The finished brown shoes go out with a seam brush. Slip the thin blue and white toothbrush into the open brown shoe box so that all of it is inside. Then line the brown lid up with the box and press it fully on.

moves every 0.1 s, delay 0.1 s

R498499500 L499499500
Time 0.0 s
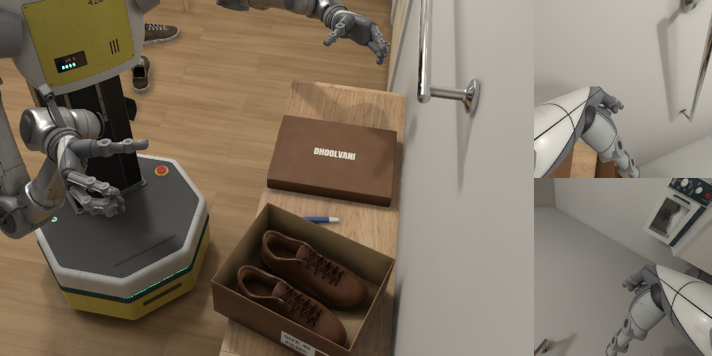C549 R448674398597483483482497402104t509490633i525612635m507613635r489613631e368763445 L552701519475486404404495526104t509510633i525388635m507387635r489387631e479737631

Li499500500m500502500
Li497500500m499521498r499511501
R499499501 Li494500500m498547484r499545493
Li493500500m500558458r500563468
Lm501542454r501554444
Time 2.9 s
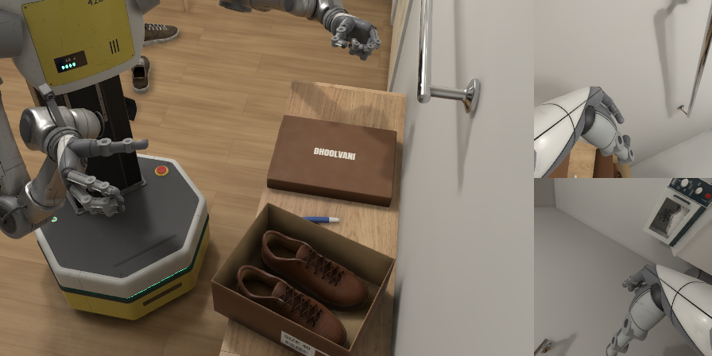C549 R448674399597483483482497402104t509490633i525612635m507613635r489613631e368763445 L550702512470488405405497531012t516470622i518431623m507453580r489456571e483738628

L481506456504510495500t500499501m500500501
L476507448505512494500i500499500
L471508443505514492500
L466508440506515489500t500499500
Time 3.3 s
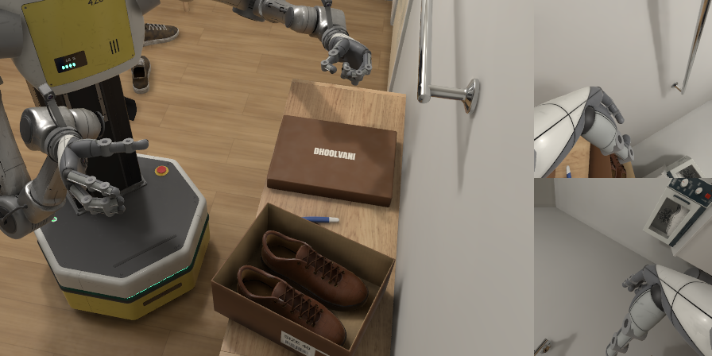C549 R448674399597483483482497402104t509490633i525612635m507613635r489613631e368763445 L541705494456496411410501544012t516470623i518429624m507453580r489457571e492738621

L461509439508516487500
L456510440509517484500
L453512443509518482500e542483458
L452514448510518480500e542475458
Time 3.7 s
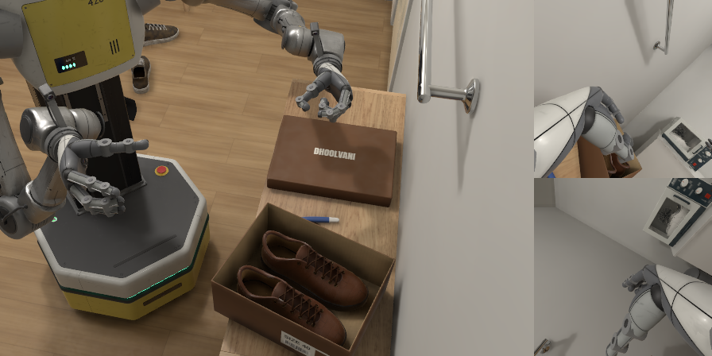C549 R448674398597483483482497402104t509490633i525612635m507613635r489613631e368763445 L524711468436516424425512565012t516469623i518429624m507453580r489457571e508737605

L454517455510517477500e540470458
L459520463510517475500e537465459
L466522470511516474500e534461461
L474523478511515473500e530457464
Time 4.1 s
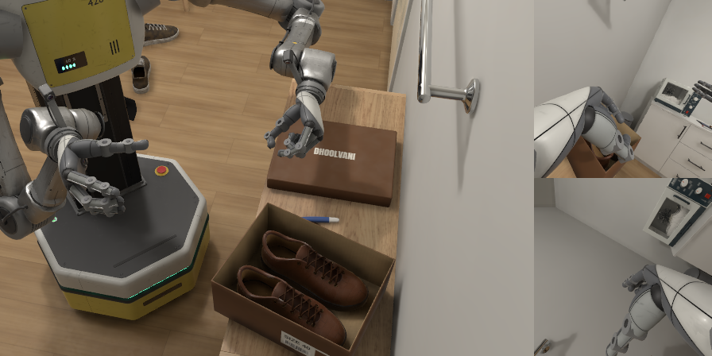C549 R448674398597483483482497402104t509490633i525612635m507613635r489613631e368763445 L505721451430548447451522584012t516469623i518429624m507453580r489457571e525726587

L483524485510513472500e525455467
L494523491510512472500e522451473
L504522497510510472500e517453476
L513520503510509472500e513453482
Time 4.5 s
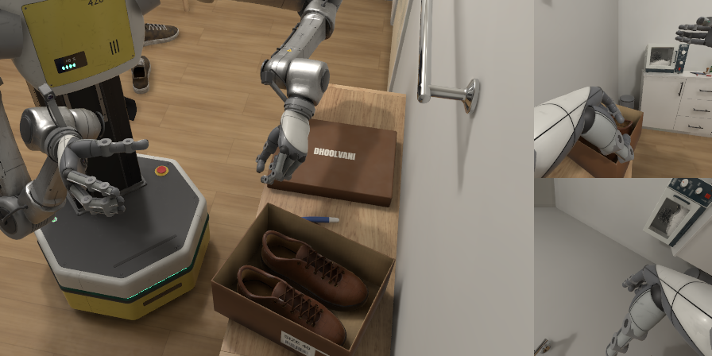C549 R448674398597483483482497402104t509490633i525612635m507613635r489613631e368763445 L501733446448579468477523595012t516469623i518429624m507453580r489457571e536707574

L520516507509507474500e509456486
L525511509508506476500e506459490
Re500501499 L529508511508505478500e504461493
L530505512508503480500e503464495
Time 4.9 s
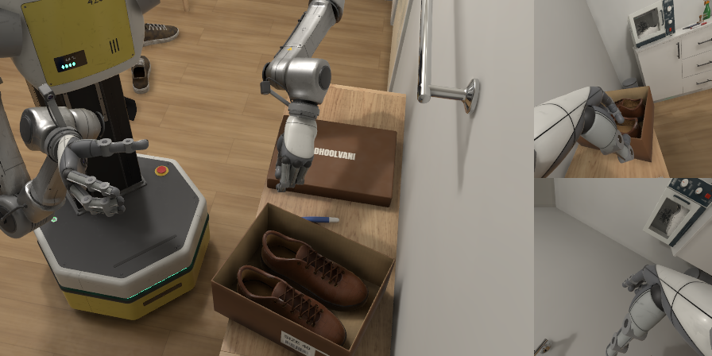C549 R448674399597483483482497402104t509490633i525612635m507613635r489613631e368762446 L512740449478596484495516599012t516469623i518429624m507453580r489457571e540688569

L529502513507502483500e501470499
L526499513506502486500e500475501
L523499513505502488500e499480501
L519498510504501490500e499485500
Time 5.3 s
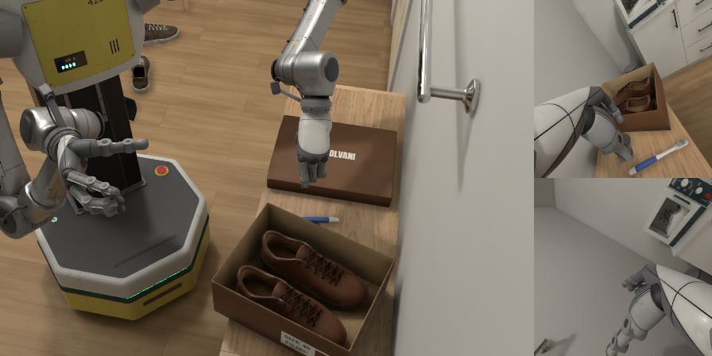C549 R448674399597483483482497402104t509490633i525612635m507613635r489613631e368763445 L526742456503600494501506600012t516469623i518429624m507453580r489457571e540673569

L514498507503500493500e499488499
L508497505502500495500
L503498503
L500499501
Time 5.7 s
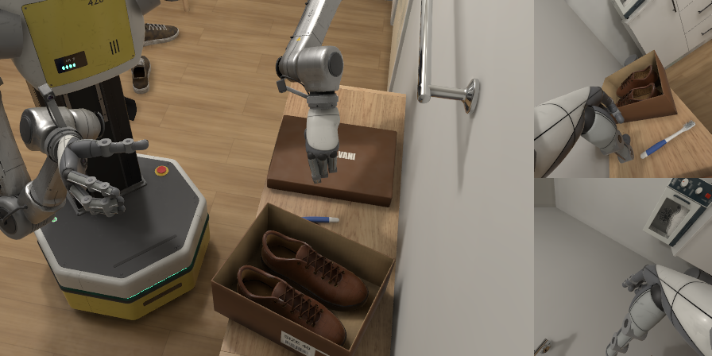C549 R448674398597483483482497402104t509490633i525612635m507613635r489613631e368763445 L531741458510599497502503600012t516469623i518429624m507453580r489457571e540669569

hold
hold
L499509500
L499521501
L499529501
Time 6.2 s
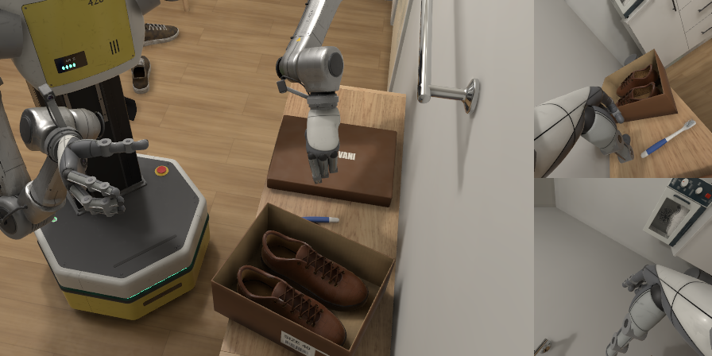C549 R448674399597483483482497402104t509490633i525612635m507613635r489613631e368763445 L531743458510599497502502600012t516469623i518429624m507453580r489457571e540670569

L498532500
L498534500
L498534500
L499533501
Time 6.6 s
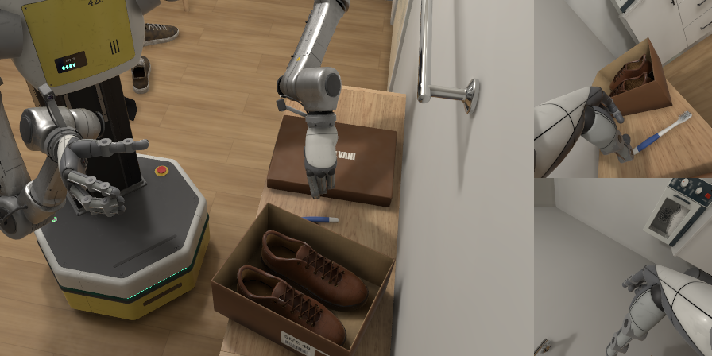C549 R448674398597483483482497402104t509490633i525612635m507613635r489613631e368763445 L531757458510599498502502600012t516469623i518429624m507453580r489457571e541679567

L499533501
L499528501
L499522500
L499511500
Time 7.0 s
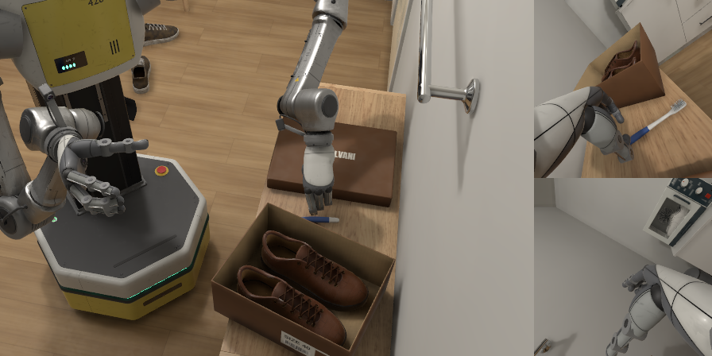C549 R448674399597483483482497402104t509490633i525612635m507613635r489613631e368763445 L531771458510599498502502600012t516469623i518429624m507453580r489457571e540689566

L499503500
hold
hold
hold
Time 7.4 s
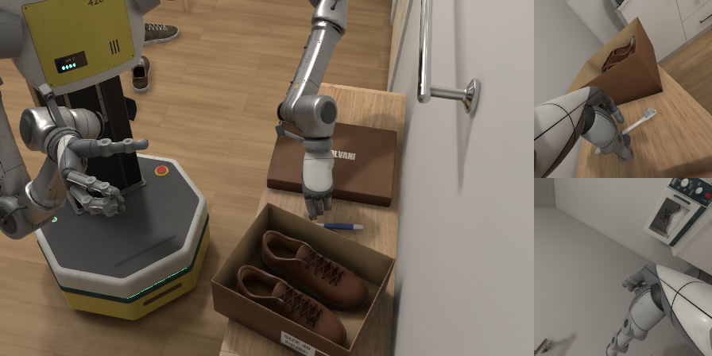C549 R448674399597483483482497402104t509490633i525612635m507613635r489613631e368763445 L531774458510599497502502600012t516469623i518429624m507453580r489457571e540692566

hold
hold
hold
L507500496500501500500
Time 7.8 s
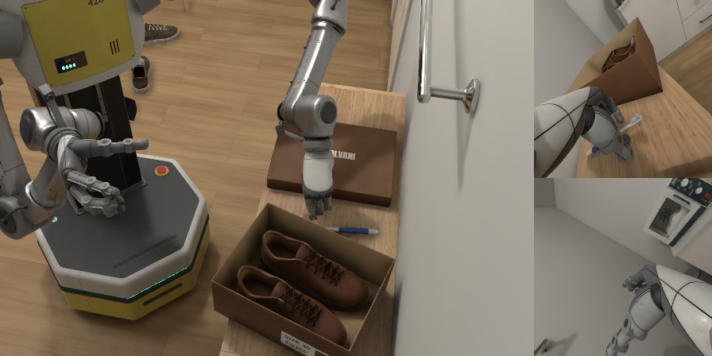C549 R448674398597483483482497402104t509490633i525612635m507613635r489613631e368763445 L531774458510599497502503600012t516469623i518429624m507453580r489457571e540692566

L516503491500502500500e502494486
L520509489500502500500
L518513489
R498499500 L511514494
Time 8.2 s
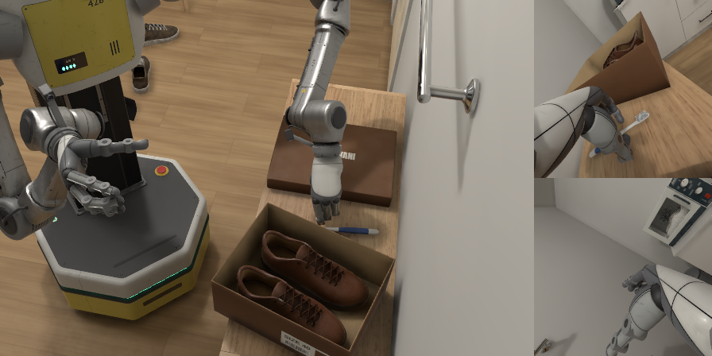C549 R448674398597483483482497402104t509490633i525612635m507613635r489613631e368763445 L537776455510599497504502600012t516469623i518429624m507453580r489457571e541690562

L503512498
L499511501
L499510501
L499506500
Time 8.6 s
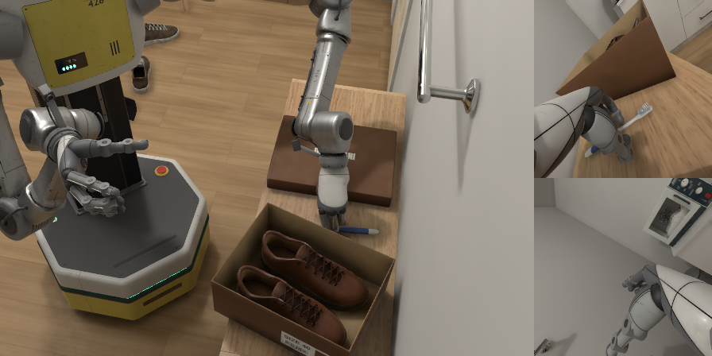C549 R448674398597483483482497402104t509490633i525612635m507613635r489613631e368763445 L540782453510599497504502600012t516469623i518429624m507453580r489457571e540694559

hold
hold
L498500501500501500500
hold
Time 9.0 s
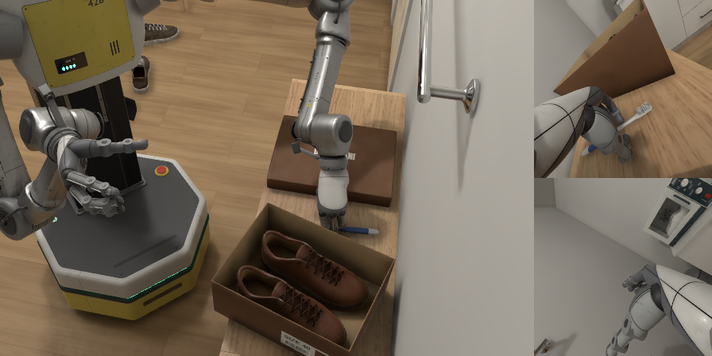C549 R448674398597483483482497402104t509490633i525612635m507613635r489613631e368763445 L540784453510599497504502600012t516469622i518429624m507453580r489457571e540695559

hold
L499491500
L502482499t500501500
L513478496500502500500
